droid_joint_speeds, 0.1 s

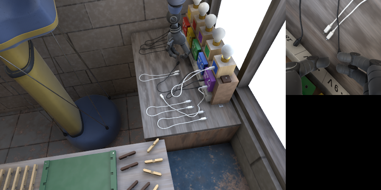R joints 88 33 -128 96 -57 -14 34, 744 -287 855, 9 -16 -98, -46 87 -18, 15, tips 0 -20 159, 15 18 160, -15 18 160. Torso joints 912. Camera 296 -1047 1683, 14 57 -81, 93 -36 -10

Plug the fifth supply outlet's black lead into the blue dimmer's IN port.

[-0.20, 0.01, 0.30, -0.20, -0.02, 0.38, -0.87, 0.90, 0.000, 0.000, 0.000, 0.000, 0.000, 0.000, 0.000, 0.000, 0.000, -0.003]
